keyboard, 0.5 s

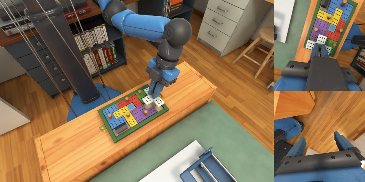R -513 448 24, 1 100 -1, -22 -1 -98, 94. L 42 455 317, -25 94 -22, -67 -1 74, 12. Base. Camera 530, -4 81 58, 100 5 0

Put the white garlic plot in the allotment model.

L> d3 f21 w1 e1 x11
